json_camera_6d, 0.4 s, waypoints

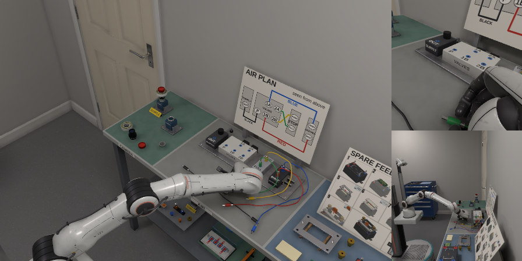R 134 239 1707, -38 58 72, 38 -61 69, 6, tips 25 47 154, 25 86 156, 9 62 105, -14 57 94, -30 55 85. Base. Camera 1307, -1 -75 -66
{"arm": {"position": [0.134, 0.239, 1.707], "rotation": [-0.841, -0.541, -0.014, 0.383, -0.613, 0.691], "gripper": 0.006, "thumb": [0.025, 0.047, 0.154], "index": [0.025, 0.086, 0.156], "middle": [0.009, 0.062, 0.105], "ring": [-0.014, 0.057, 0.094], "little": [-0.030, 0.055, 0.085]}, "base": [0.000, 0.000, 0.000]}

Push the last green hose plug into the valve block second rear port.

{"arm": {"position": [0.134, 0.240, 1.708], "rotation": [-0.841, -0.541, -0.014, 0.383, -0.612, 0.692], "gripper": 0.001, "thumb": [0.024, 0.051, 0.154], "index": [0.026, 0.078, 0.156], "middle": [0.009, 0.062, 0.105], "ring": [-0.014, 0.057, 0.094], "little": [-0.030, 0.055, 0.085]}, "base": [0.000, 0.000, 0.000]}
